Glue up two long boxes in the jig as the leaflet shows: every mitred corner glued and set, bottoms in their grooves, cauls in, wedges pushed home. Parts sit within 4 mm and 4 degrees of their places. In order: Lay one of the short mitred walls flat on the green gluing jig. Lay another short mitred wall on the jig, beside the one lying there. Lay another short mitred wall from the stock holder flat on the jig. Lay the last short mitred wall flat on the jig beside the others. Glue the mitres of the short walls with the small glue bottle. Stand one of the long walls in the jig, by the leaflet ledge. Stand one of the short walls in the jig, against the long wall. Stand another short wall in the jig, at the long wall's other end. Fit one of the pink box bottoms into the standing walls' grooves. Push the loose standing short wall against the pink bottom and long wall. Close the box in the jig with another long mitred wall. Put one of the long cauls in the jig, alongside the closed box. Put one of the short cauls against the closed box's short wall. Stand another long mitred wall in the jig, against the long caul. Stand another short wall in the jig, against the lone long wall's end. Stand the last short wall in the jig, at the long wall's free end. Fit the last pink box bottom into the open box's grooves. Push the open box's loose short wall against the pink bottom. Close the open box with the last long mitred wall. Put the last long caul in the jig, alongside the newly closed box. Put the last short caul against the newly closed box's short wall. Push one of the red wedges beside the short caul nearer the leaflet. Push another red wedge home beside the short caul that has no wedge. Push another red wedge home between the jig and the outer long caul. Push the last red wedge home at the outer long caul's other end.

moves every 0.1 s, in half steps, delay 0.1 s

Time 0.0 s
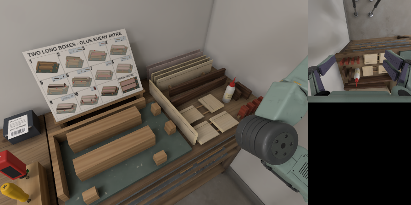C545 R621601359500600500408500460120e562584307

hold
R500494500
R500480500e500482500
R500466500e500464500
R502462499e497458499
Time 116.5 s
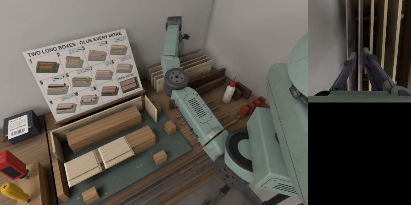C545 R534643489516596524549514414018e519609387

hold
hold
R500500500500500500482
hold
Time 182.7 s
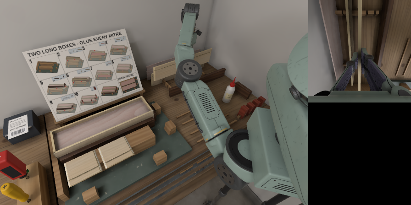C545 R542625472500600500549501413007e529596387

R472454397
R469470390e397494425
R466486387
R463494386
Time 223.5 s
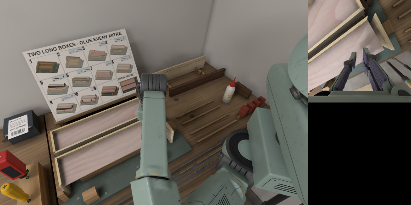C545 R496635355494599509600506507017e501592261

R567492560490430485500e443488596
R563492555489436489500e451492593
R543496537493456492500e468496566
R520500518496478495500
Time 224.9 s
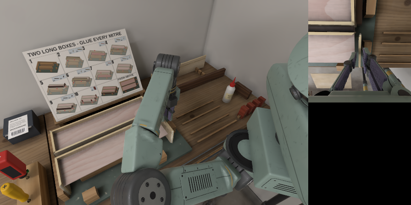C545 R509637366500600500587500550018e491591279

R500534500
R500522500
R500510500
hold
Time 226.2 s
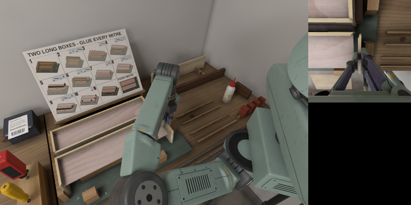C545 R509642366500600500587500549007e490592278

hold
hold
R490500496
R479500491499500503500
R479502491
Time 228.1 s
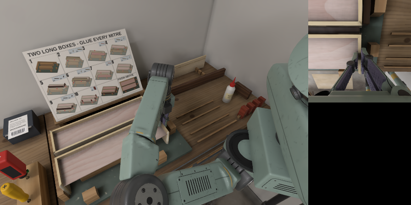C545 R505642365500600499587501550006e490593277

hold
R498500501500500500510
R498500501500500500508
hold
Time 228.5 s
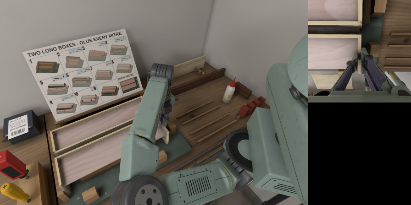C545 R504642365500600500587500550009e490594277

hold
R502500499
hold
hold
hold
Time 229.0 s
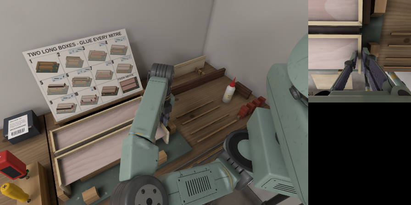C545 R505642365500600500587500550015e490594277

R501464504
R503430512501504502507
R511426539503516501500
R520444567503526501500e482480578
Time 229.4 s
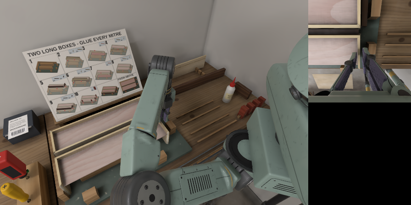C545 R505631368499600501589500546018e491589281

R527474590501534502500e460508611
R530498602501538502500e458520622
R533512605503542501500
R532512603503542503500
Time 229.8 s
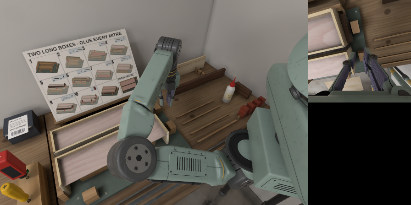C545 R511629388499600501598501521022e484591304

R532510603504540505500
R531510606504540505500
R531510604505540502500
R530510602505540502500
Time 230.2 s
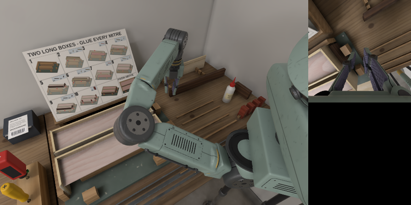C545 R519631411497600504599503489022e485591326

R531512604504540505500
R531512606504542505500
R531510604504540505500
R531510606504540505500
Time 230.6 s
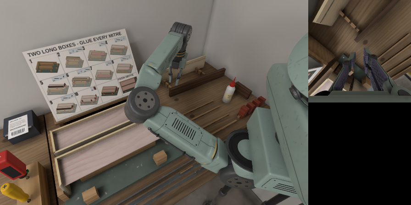C545 R524633430496600506593506464022e490593347

R531510604504540505500
R531512604504542505500
R531512604504540505500
R531510606505540507500
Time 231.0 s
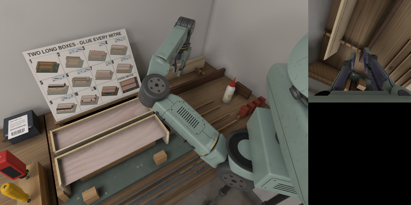C545 R531635452495600508579509440022e501596366

R529510605505540507500
R528510603503540507500
R529512600502538506500
R529510594502536506500
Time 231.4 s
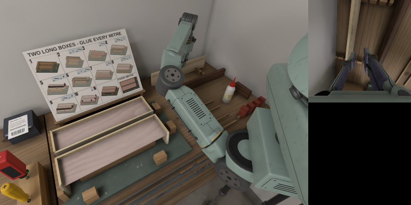C545 R537637472494599510559511420022e517600382

R517506564504524505500
R506504532504512505500
R497500510
hold
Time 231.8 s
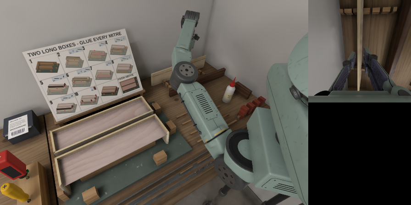C545 R539638481493599512549514414022e527601388

hold
hold
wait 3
R499520503
R498540505499502498500
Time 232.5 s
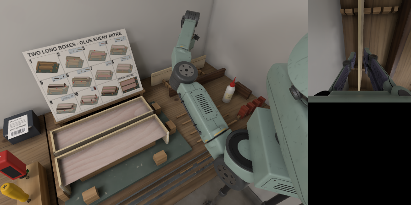C545 R539638481493599512549514414022e526602388

R496546506
R496536506
R499522503
R500510500
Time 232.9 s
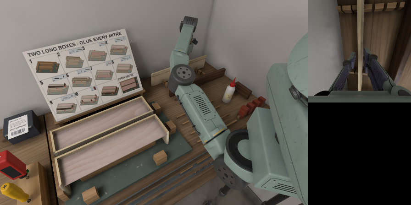C545 R539646482494599512549514414022e524605389

hold
hold
R501500502
R501500502500500500478
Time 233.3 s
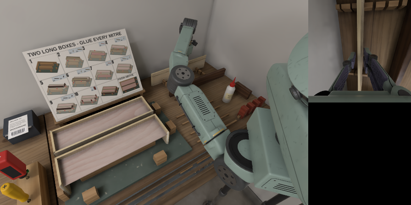C545 R539647482494599512549514414022e524606389

hold
hold
hold
hold
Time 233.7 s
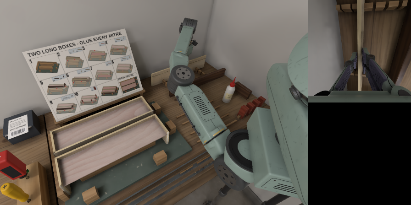C545 R539647482494599512549514414009e524606389

hold
hold
hold
hold
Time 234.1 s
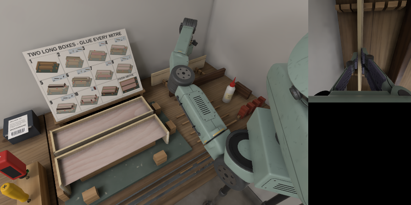C545 R539647482494599511549512414008e524606389

hold
R498488501
R500472500
R501446497
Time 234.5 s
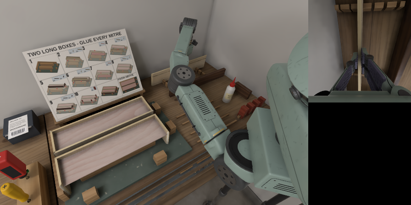C545 R539645482495599510549512414007e525605389

R502430495
R502440495
R503456492503498501500
R501446480500490500500
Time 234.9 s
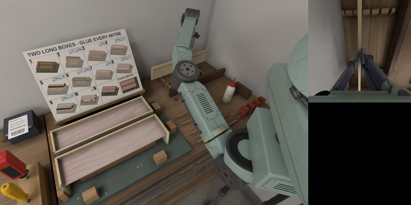C545 R540634480493599512549514414007e527599388

R497418460501482497500
R497410432500468496500
R493428412500458494500
R489444403500452494500
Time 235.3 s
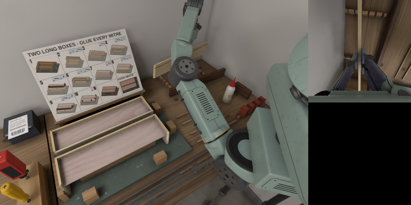C545 R539618468493599512566514426007e521590380

R487452396499448492500
R485460392499446492500
R482466391499444492500e440476420
R480470390499444492500
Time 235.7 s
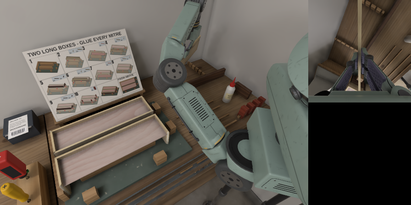C545 R536609447494599511589511456007e507583363

R478474390499442492500e447490420
R474478390499442492500e447500422
R472480391497442493500e454500417
R467482390497440493500
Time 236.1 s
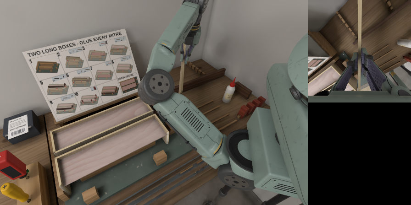C545 R531604424495599510600506495007e497582346

R465482389497438493500
R460484389499438492500
R458486394499440492500
R453486394497438493500
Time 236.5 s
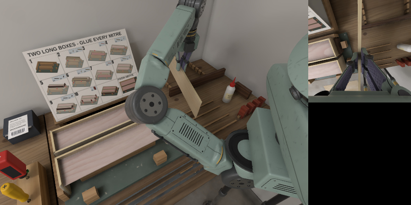C545 R522601400496600508590500543007e491579323

R452486394498440494500
R450488395498440494500e500502390
R446490397498440494500e505506395
R443490400498440494500e513506398
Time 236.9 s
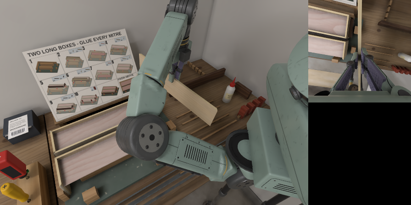C545 R514599381497600506569498573007e491579301

R439488400498438494500e521506397
R437488400496438495500e526506404
R436488403497440497500e531506410
R433490408497442497500e538502416
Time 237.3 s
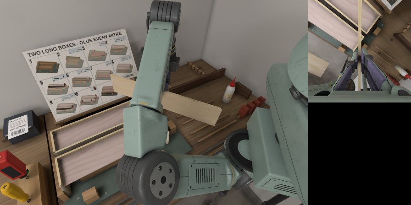C545 R501597361498600503531498595007e496580281

R432490409499440496500e548496421
R426498407499440496500e552496425
R427510413497442499500e546502437
R427528419497444499500e535512443
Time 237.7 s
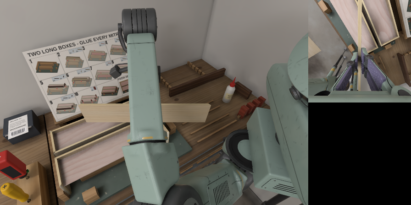C545 R486596342499600502490498599007e506580265

R432546426497450499500
R441568437497458499500
R450584449498464501500
R464598463498474501500
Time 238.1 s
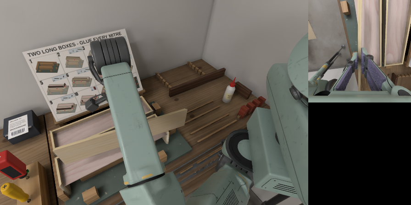C545 R473612328500600500457500590007e510586255

R474604474500482500500e513534463
R483606485500490500500e509534468
R491596493
R497566497500498500500
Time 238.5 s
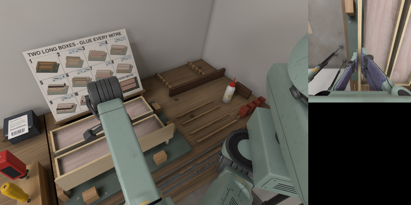C545 R470631325500600500451500587007e512594249

R499530498
hold
hold
hold
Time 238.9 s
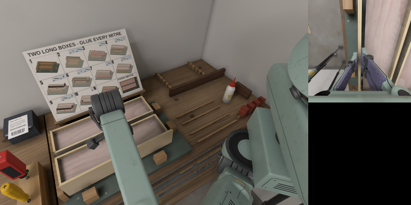C545 R470635325500600500450500587007e512595248

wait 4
R501502502502500499500
R497524503502502499500
R493546503
R492544501
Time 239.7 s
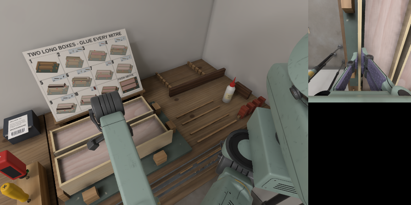C545 R469639325501600500451500587007e511598247

R494524500500502500500
R492506497
R489502494
hold
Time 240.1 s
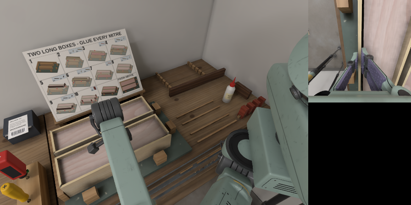C545 R468642325501600500452500588007e510599247

R494502496
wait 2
R497502499
R500502500
R502504499
R500506500
